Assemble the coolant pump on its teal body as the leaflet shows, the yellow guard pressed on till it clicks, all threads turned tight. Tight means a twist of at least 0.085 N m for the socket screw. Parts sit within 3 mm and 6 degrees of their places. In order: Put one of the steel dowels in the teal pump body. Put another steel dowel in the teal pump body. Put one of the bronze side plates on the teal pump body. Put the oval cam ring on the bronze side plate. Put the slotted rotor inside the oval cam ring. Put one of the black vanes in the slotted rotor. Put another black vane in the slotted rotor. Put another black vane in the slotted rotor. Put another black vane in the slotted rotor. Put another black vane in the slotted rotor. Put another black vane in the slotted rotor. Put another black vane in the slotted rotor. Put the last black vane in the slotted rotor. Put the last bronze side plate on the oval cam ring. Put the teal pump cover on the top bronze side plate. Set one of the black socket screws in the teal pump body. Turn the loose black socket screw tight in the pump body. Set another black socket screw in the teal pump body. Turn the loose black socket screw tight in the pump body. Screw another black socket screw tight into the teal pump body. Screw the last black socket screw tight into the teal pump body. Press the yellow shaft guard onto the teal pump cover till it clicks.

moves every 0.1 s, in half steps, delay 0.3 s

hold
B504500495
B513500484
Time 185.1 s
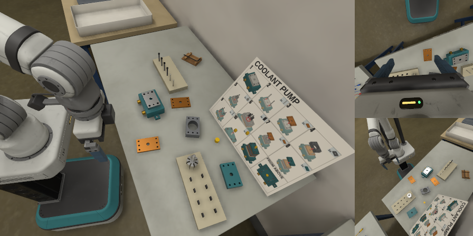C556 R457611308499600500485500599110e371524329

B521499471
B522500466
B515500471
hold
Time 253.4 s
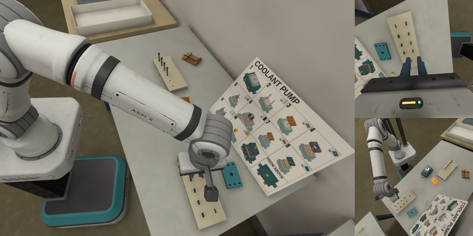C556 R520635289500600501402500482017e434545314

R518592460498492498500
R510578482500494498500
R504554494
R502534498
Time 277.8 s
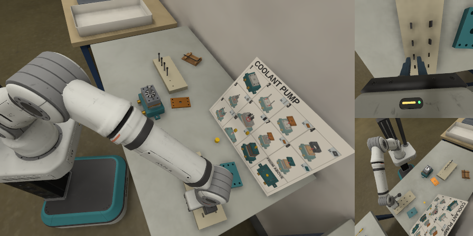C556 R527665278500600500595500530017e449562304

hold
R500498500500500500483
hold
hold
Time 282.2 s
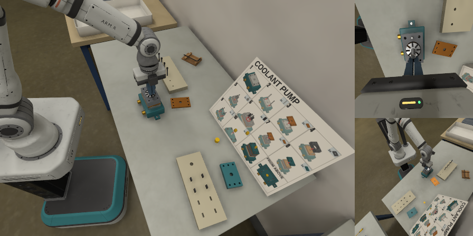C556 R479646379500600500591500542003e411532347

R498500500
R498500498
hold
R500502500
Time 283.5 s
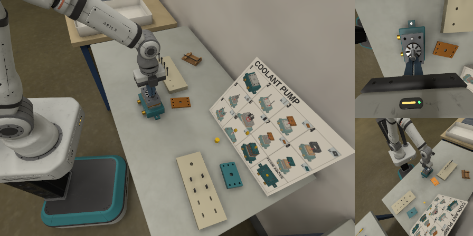C556 R479648380500600500591500542003e412533348

R500510500
R500508500
R498508500
R498506500500498500510
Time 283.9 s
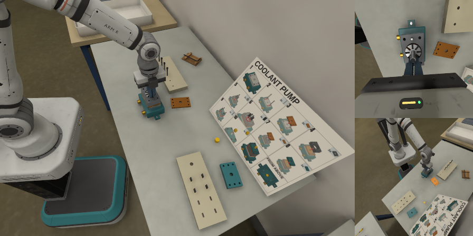C556 R479649380500600500591500542003e413533348

R500502500500498500508
hold
hold
hold
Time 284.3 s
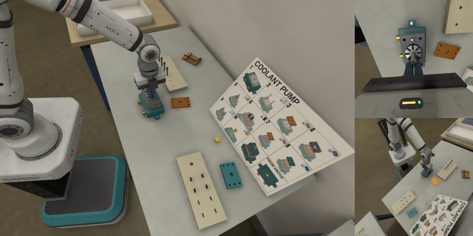C556 R479651380500600500590500543006e414534348

hold
hold
hold
hold
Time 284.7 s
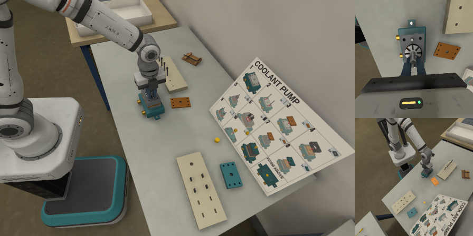C556 R479651380500600500590500543011e414534348

R500486496
R504470492500502500500
R516458474
R530458454500502500503
R546470428
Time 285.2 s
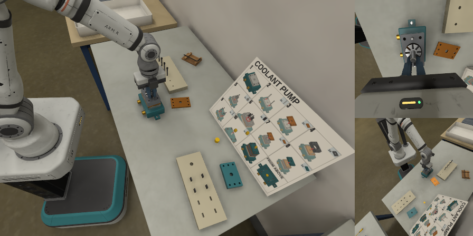C556 R479649379500600500590500543011e413533348

R557484408500504500504
R563498398
R567508394500504498500
R567514394498504498500
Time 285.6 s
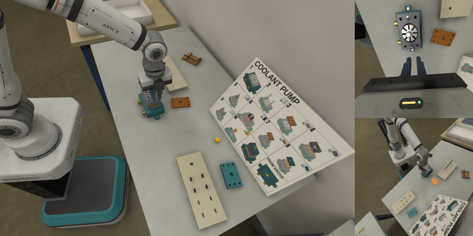C556 R487641367500600500591500541015e412532343

R565514394498506500500
R565514394498506500500
R567516394498504500503
R567516394498504498500
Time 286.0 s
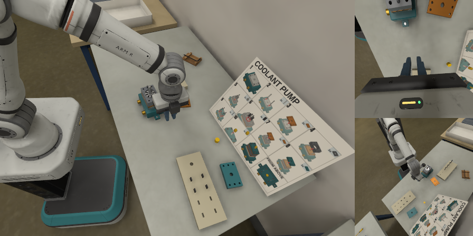C556 R501643344500600501592500538015e421535336

R567516394498506498500
R565518394
R565524396500504500500
R563532402500504500500
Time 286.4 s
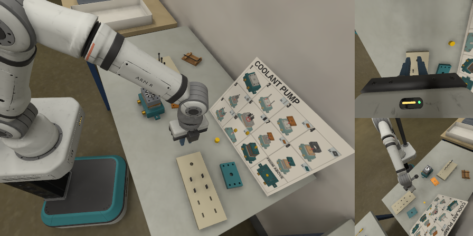C556 R516646321500600500594500534018e432542327

R557542410498504498500
R542550432
R526554458
R512544480500502500500
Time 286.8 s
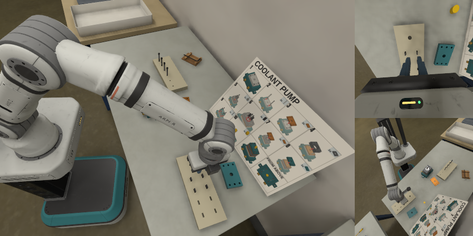C556 R529652299499600501595500531018e445553317

R504528494
R502512500
hold
R500500500
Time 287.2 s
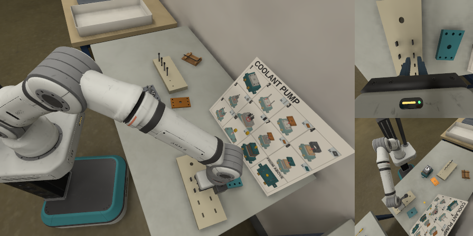C556 R534662291500600501595500530018e452563311

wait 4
R498508500
R498516500
R498518500
R500514500
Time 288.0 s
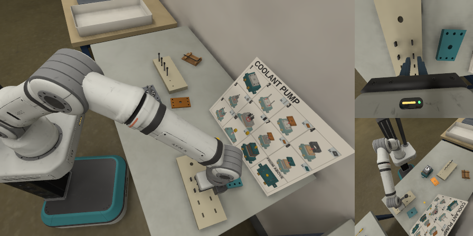C556 R534663291500600500595500530018e453564310

R500508500
hold
hold
R500498500500500500482
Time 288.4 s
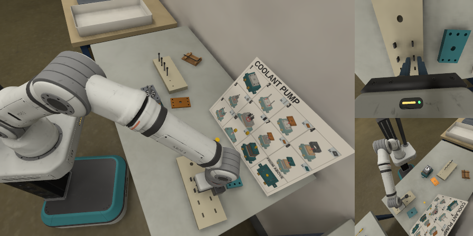C556 R534667291500600500595500530018e454565310

hold
hold
hold
hold
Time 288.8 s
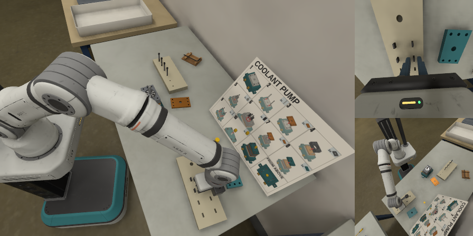C556 R534667291500600500595500530015e454566310

hold
R500484500
R498464502
R492448512500496500500
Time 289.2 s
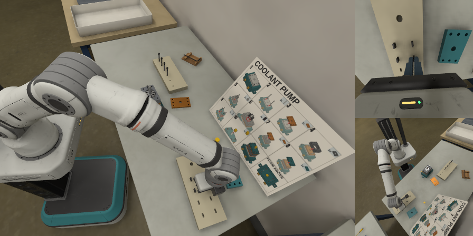C556 R534667291500600500595500530003e454566310

R484440526500490500500
R470436554500484500500
R454440582500478500500
R441452600500472500500
